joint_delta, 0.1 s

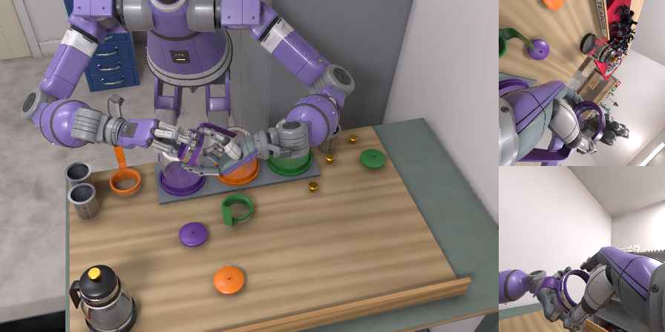R joints 77 29 -43 104 100 -31 -11, 520 80 301, 0 87 -49, 50 42 76, 95, tips 15 -9 124, 23 99 126, 6 103 125, -10 40 66. L joints 65 53 -32 101 134 -54 97, 519 103 289, 0 -87 50, -31 47 82, 75, tips 15 -3 125, 24 -94 126, 6 -93 125, -11 -43 56. Torso joints 400. Base. Camera 1328 247 1125, -67 -2 -74, -3 100 0

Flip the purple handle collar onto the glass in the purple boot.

R500501500501500500501495t500506501i500503499m500497500r500500500 L500500500500500500500485t501471498i499514501m500515499r500500500 B500500500
